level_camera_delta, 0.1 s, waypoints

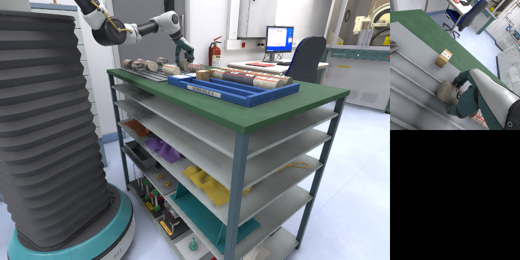R -61 138 1167, -7 100 -5, 78 8 63, 46, tips 15 16 125, 24 77 126, 6 77 126, -10 40 66, -21 39 59. Base. Camera 1060, 0 41 91, 100 -1 0

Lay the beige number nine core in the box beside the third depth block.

R500500500500500500482t503531491i499485496m499485495r500500497l501500497 B500500500
